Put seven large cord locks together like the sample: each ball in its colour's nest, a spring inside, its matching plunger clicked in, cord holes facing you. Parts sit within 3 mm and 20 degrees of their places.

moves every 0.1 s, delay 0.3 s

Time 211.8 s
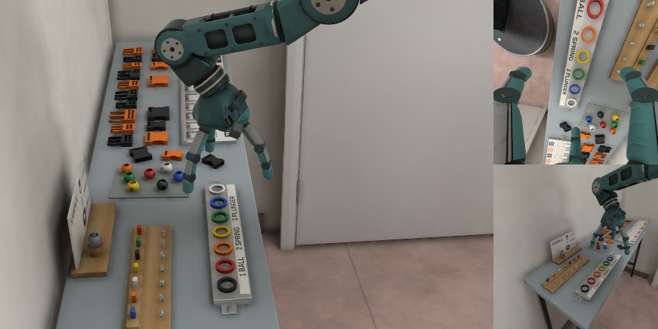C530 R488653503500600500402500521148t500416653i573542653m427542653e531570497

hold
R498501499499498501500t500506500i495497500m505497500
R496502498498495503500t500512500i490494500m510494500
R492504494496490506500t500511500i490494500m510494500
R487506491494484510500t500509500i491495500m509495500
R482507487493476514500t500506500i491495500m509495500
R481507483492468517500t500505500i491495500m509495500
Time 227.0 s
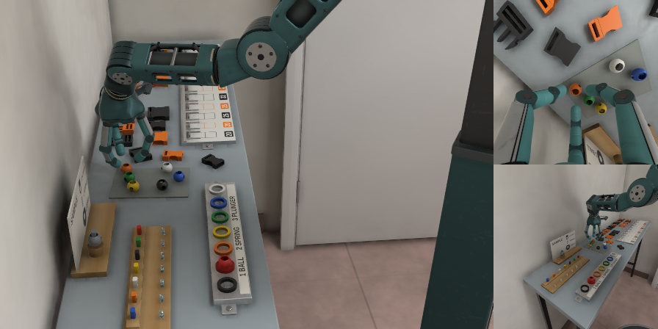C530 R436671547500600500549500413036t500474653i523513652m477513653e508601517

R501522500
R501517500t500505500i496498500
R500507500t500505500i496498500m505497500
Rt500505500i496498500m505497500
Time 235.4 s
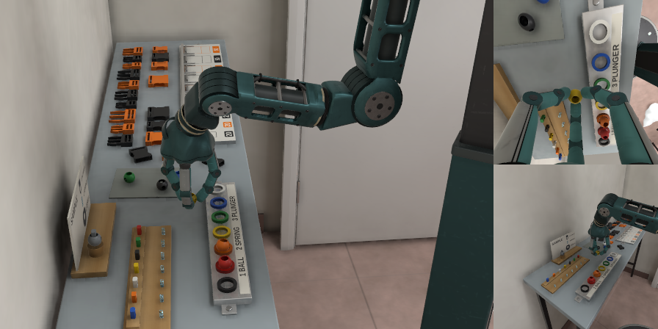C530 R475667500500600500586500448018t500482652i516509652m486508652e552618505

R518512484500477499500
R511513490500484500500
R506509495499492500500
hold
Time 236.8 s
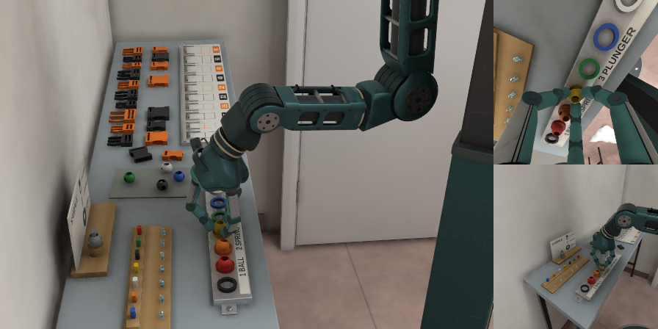C530 R488674489500600500600500499020t500481652i517510653m485508652e568617509

Rt500495500i505503500m490505500
hold
R500495500t500497500m495503500
R499487501
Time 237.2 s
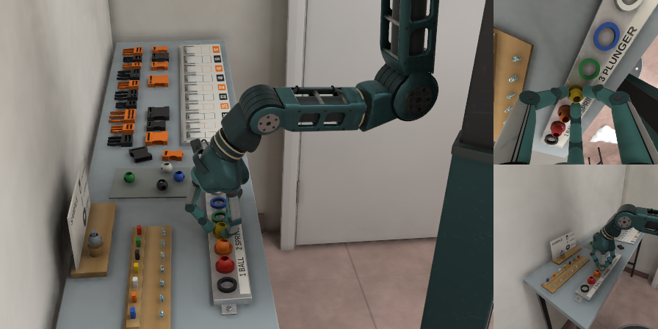C530 R488675489500600500600500499026t500477652i519511653m483510652e568617509

R490484510500503500500
R477487522500507500500
R465492533500510500500
R457497542500512500500
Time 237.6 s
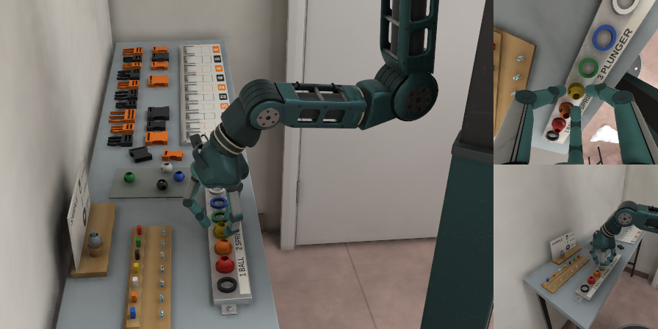C530 R487671489500600500600500499036t500474652i523513653m477513652e568617509

R453499546500514500500
R453499547501514500500
R453499547501514500500
R453500547501514500500
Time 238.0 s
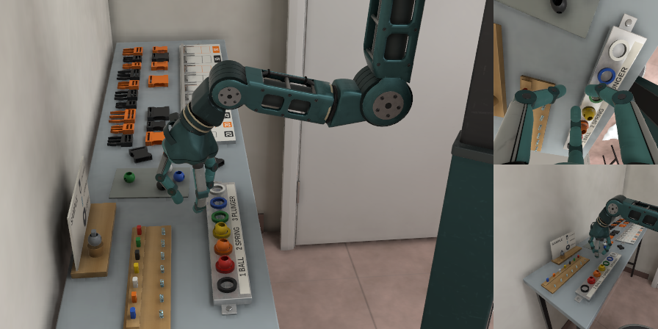C530 R472668505500600499599500483037t500473652i523513653m477513652e557618506

R454501545501514501500
R456501543501513501500
R465504534501511501500
R477508521500507501500
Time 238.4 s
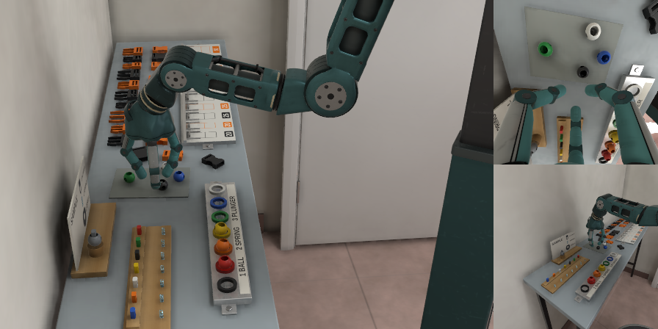C530 R452668525501600499593499463037t500473652i523513653m477513652e536615509

R489508510
R497503503501501500500
hold
hold
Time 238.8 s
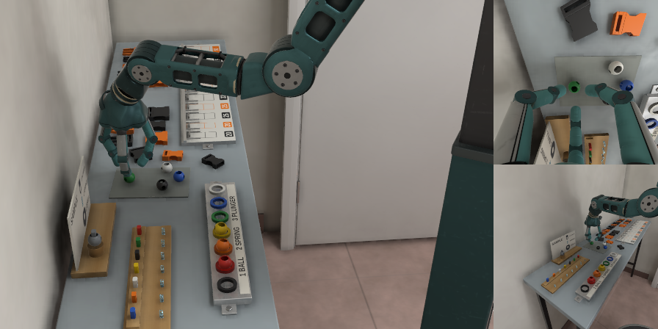C530 R439671538500600499587499451037t500473652i523513653m477513652e519608515

hold
hold
R500512500t500503501i496498500m502499501
R500522499t500504501i495497500m503498501
R500518499t500505500i495497500m504498500
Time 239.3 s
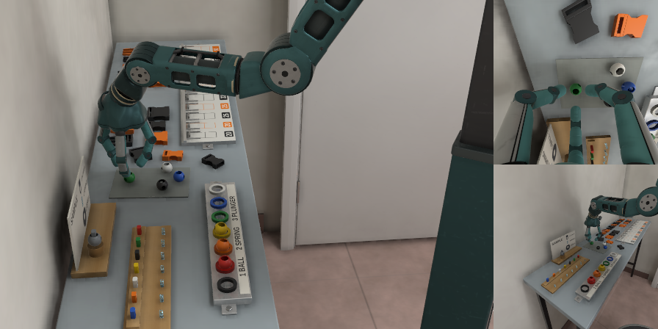C530 R438671538500600500587500450037t500473652i523513653m477513652e518608515

R500507500t500506500i495497500m505497500
Rt500506500i495497500m505497500
Rt500506500i495497500m505497500
Rt500501499i499499499m505497499
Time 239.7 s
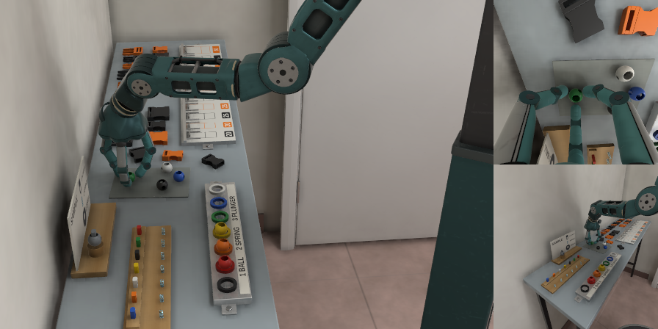C530 R438677538501600500587499450029t500477653i519511653m479512653e517607515

R500499500t500504498i495497497m505497498
R500493500t500508496i491495494m508495495
R501486498500501500500t500506498i493496497m506497497
R509480493500506500500m506497497
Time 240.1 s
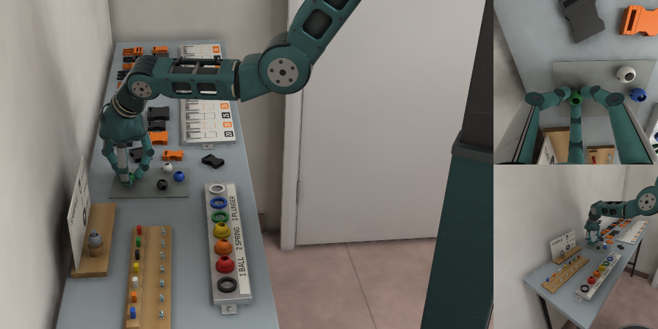C530 R438678538500600500587500450021t500482653i516509654m483510653e517607515

R520477485500512500500
R533483474500518500500i493496497
R544491466500521500500t500507497i492495496m507496496
R549497463500523500500m508495496
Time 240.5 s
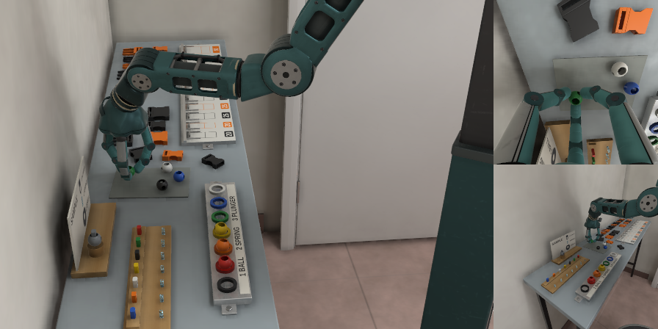C530 R440672537500600500585500447020t500482653i515509653m483510653e519608514

R550500462500524499500i491495496
R550501462500523499500
R550501462499523499500
R548504463499522499500
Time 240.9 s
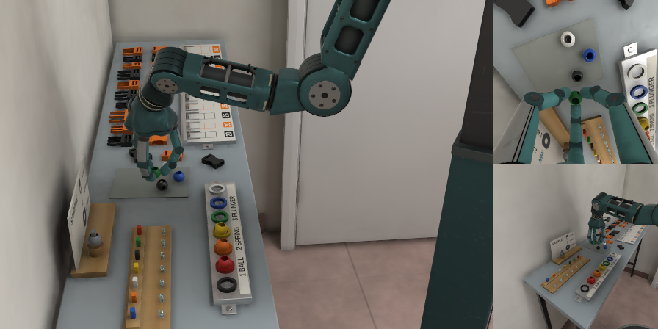C530 R457667524499600500566501425019t500482653i515509653m483510652e535615507

R542507467500520499500
R530511477500515499500
R516513487500510499500
R507510495
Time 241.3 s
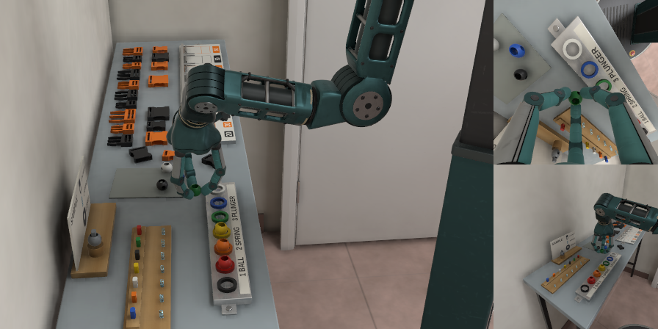C530 R478668508499600500538500407019t500482653i515508653m483510652e549618504

hold
R500501500
hold
R500501500t500506498i494496497m506496498
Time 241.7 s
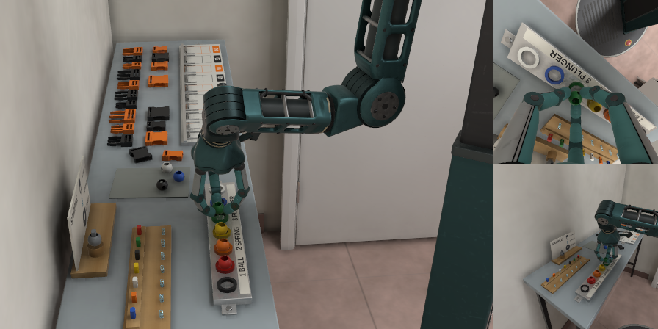C530 R486672501500600501522501403019t500482653i515508653m483510652e553618504

R501504500t500502499i498499499m502499499
R502508500t500499500i501500500m499500500
Rt500499500i501501500
Rt500498500i501501500m499501500
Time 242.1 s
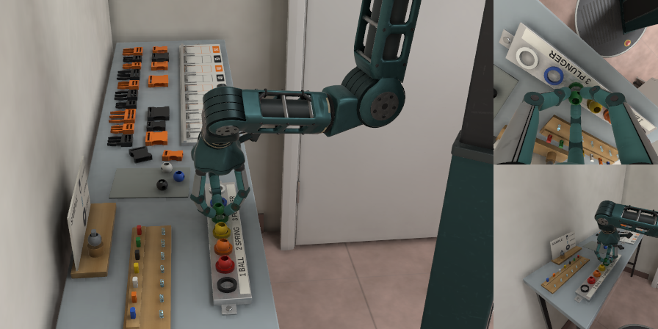C530 R486673501500600500522500403019t500482653i515508653m483510652e553618504

R500500500t500498500i502501500m498501500
Rt500494500i505503500m495503500
Rt500493500i506504500m495503500
R500499500m497502500
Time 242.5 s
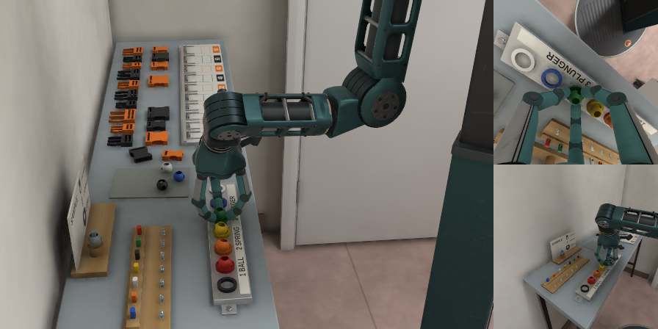C530 R487675501500600500523500403023t500480653i516509653m482510653e553618505

R500494500
R499488502500501500500
R493486511500504500500t500501500
R486487522499509500500
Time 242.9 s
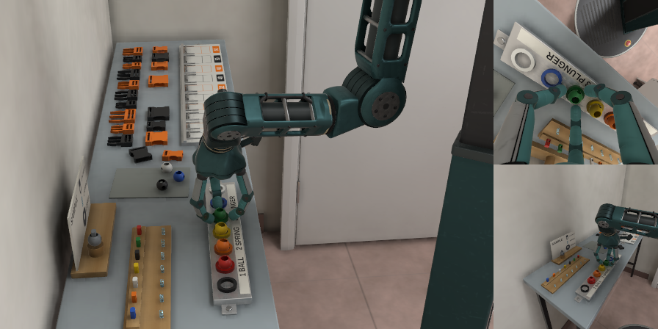C530 R487675501500600500523500403035t500473653i522513653m477513653e553618505

R479492534500513500500
R473497543500517500500
R470499548500519500500
R470499549501519500500
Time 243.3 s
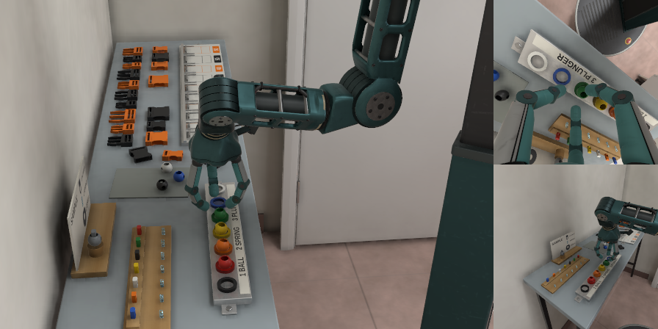C530 R484669506500600500516500401036t500474653i523513653m477513653e551618504

R473501546501517500500
R476503540501515500500
R483506529501511500500
R490507516501507500500
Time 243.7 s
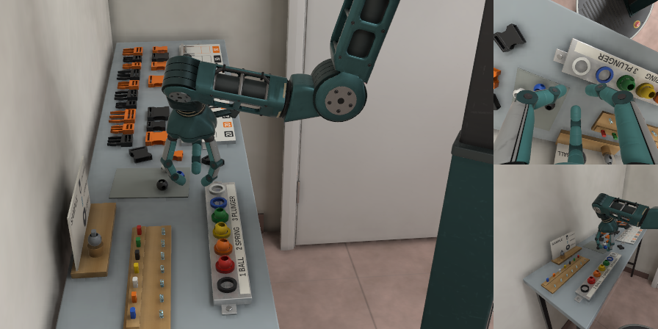C530 R472668525500600499490499401036t500474653i523513653m477513653e536615507

R496505506
hold
R500500500500500501500
hold
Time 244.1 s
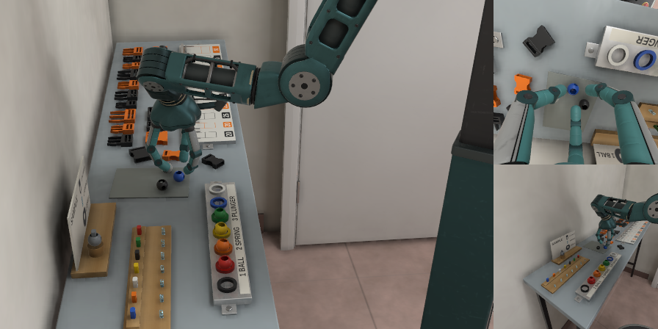C530 R464671538501600500473500404036t500474653i523513653m477513653e525611511

R500502500t500504500i497498500m503498500
R500512500t500507500i495497500m505497500
R500521500i495497500
R500517500t500507499i494497499m505497499
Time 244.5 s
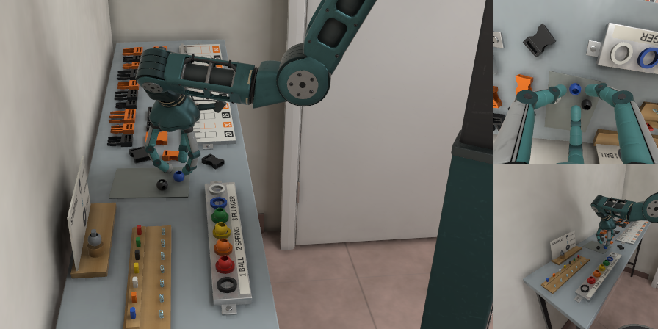C530 R464671539500600500472500404036t500474653i523513653m477513653e524611511

R500507500t500507499i494497499m505497499
Ri495497500m505497500
Rt500502499i497498499m503498499
R500501499t500505497i492496496m507496496
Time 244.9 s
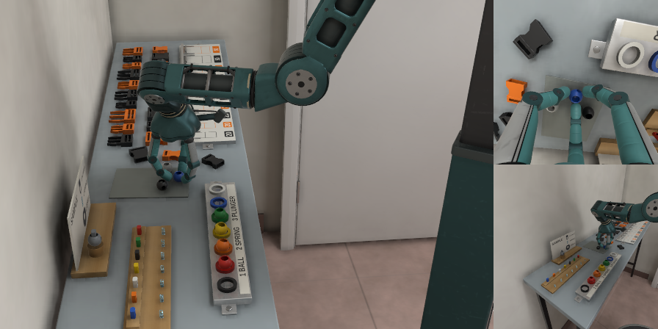C530 R464677539500600500472500404023t500481653i518510653m482510653e524611511

R500500499t500507496i491495494m508495495
R500494500
R501486499i492495496
R507479492500497500500t500506497
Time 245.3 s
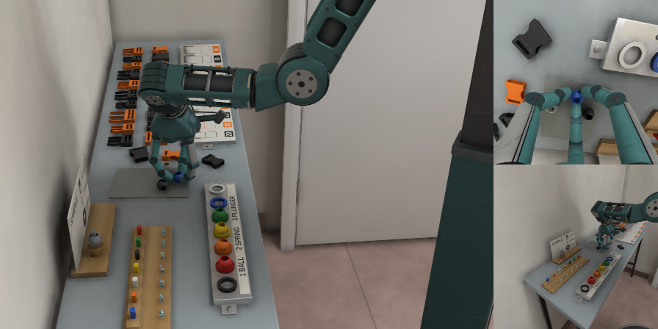C530 R464678539500600500472500404020t500483653i516509653m484509653e524611511

R515477482500492500500
R527483468500489500500
R535492458500487500500
R538500455500487500500
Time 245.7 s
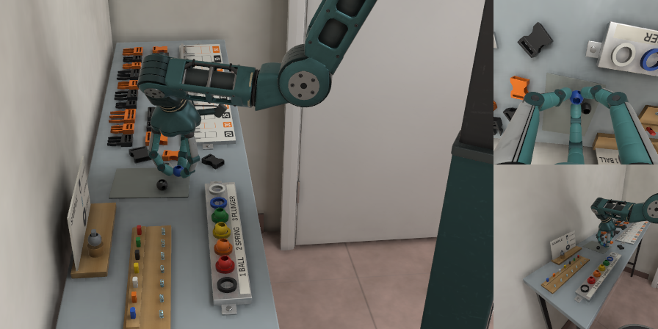C530 R465672537500600500474500404019t500484652i516509652m484509652e526612511

R534505459500488499500
R524511471500491499500
R513514484499495500500
R505510494499498500500
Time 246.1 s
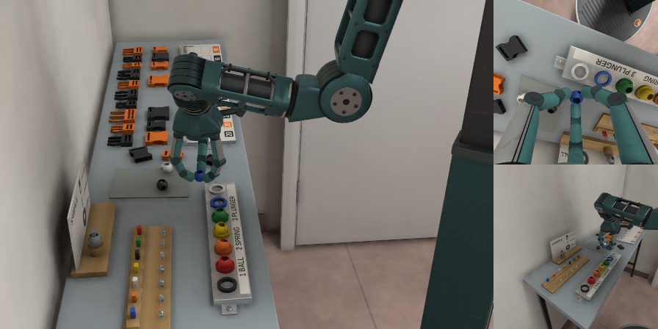C530 R478668521499600500491500400019t500483652i516509652m484509652e543617506

hold
hold
hold
hold
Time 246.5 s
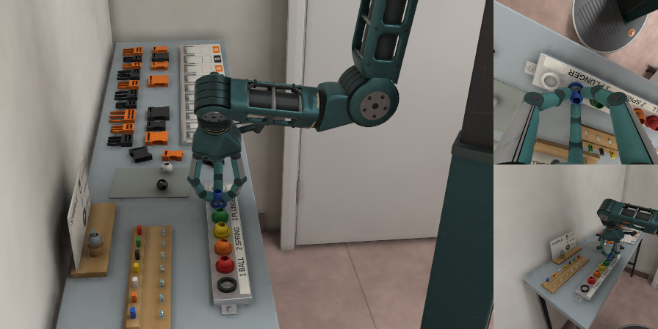C530 R485672513500600500500500400019t500483652i516509652m484509652e551618505

R500504501t500504498i494496497m506497497
R500508502t500502499i498499499m502499499
R500507501t500499500i501500500m499500500
Rt500499500i501501500m499501500
Rt500498500i502501500m499501500
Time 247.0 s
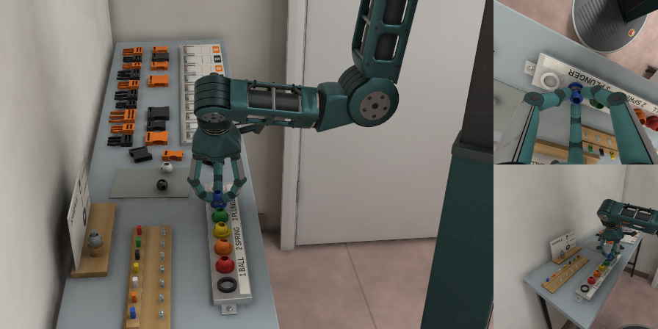C530 R485673513500600500500500400019t500483652i516509652m484509652e551618505

Rt500498500i503502501m498501500
Rt500494500i506504501m495503500
R500499500t500493500i509505501
R500494500i505503500
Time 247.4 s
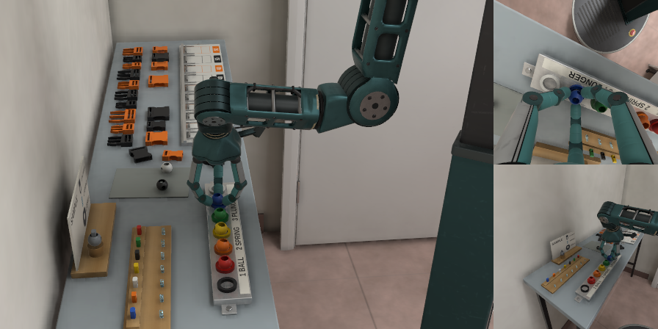C530 R485675513500600500500500400022t500481652i516509652m482510652e551618505

R499488502500499500500
R492486510500496500500
R483487520500493500500i499500500
R474491531500490500500
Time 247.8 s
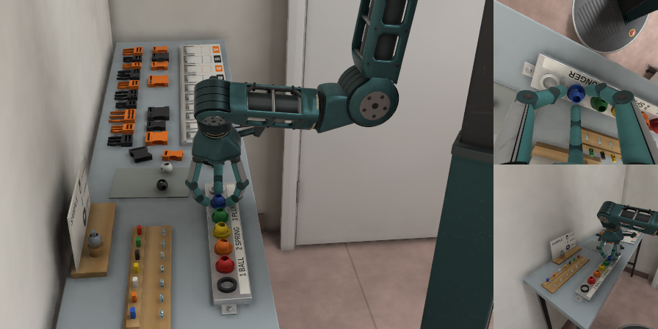C530 R485674513500600500500500400036t500474652i523514652m478513652e551618505

R467496539500488500500
R463499543500486500500
R463500544500486500500
R465501542501487500500
